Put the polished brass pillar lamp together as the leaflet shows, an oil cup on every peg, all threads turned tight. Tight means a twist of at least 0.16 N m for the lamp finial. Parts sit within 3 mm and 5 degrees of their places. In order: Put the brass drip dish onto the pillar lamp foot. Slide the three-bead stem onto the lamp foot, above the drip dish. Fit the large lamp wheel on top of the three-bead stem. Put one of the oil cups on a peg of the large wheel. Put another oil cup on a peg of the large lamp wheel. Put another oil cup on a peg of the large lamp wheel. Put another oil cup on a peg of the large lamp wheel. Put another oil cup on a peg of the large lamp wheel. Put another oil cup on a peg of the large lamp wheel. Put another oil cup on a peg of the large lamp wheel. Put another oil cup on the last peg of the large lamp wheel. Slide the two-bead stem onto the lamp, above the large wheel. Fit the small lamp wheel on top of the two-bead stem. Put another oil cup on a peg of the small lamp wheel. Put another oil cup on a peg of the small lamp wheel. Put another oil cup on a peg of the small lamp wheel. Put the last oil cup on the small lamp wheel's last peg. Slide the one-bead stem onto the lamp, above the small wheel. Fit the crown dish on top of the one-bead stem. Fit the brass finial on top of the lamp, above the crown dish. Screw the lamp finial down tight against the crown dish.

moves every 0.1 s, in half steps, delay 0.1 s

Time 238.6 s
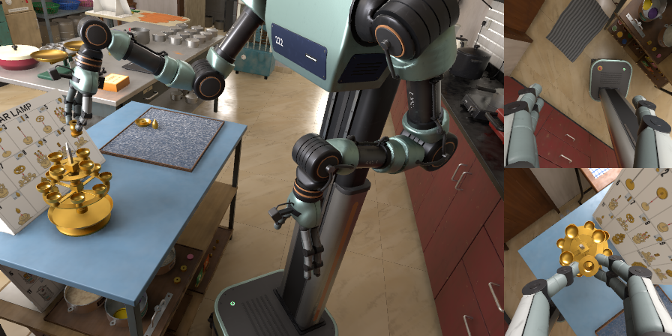C534 R393610450476594476430500571018t500481645i512518647m488515646e473587495 L537637384500600500457500590126t500575645i512426647m488426647e608585420

hold
R502498504
hold
hold
hold
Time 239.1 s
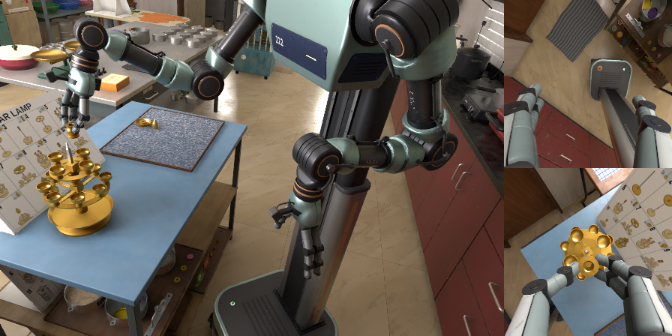C534 R393610450476594476429500571018t500481645i512518647m488515646e473587495 L537637384500600500457500590126t500575645i512426647m488426647e608585420

R502498504
hold
hold
hold
R493500488
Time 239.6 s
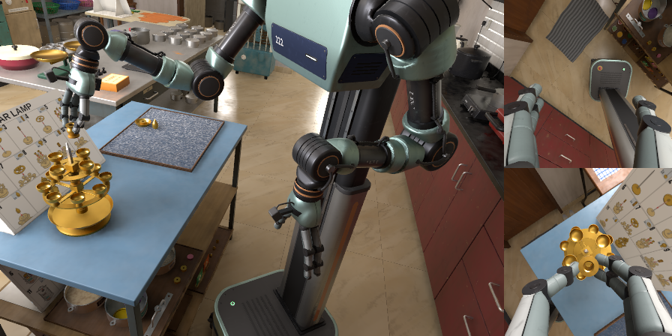C534 R393610450476594476429500571018t500481645i512518647m488515646e473587496 L537637384500600500457500590126t500575645i512426647m488426647e608585420

R486504475502500500500
R488508477
R493512484
R497516492
R500520500
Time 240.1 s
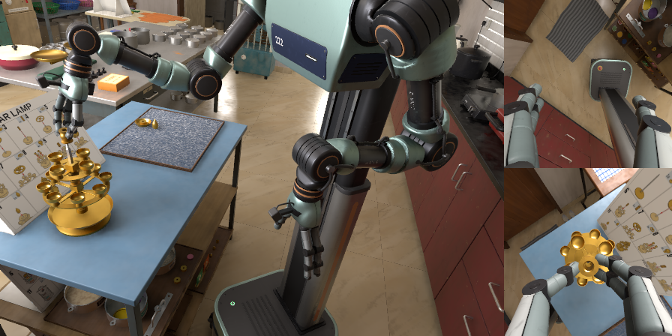C534 R390613445476594477429500571018t500481645i512518647m488515646e472585491 L537637384500600500457500590126t500575645i512426647m488426647e608585420

R502522502
R504522502
R504522500
R502524500
R502524500
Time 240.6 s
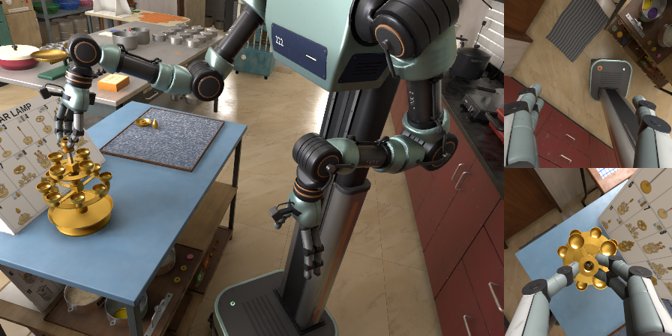C534 R390620445476594476429500571018t500481645i512518647m488515646e473586491 L537637384500600500457500590126t500575645i512426647m488426647e608585420

R502524502
R502524502
R502524502
R502518500
R502512500
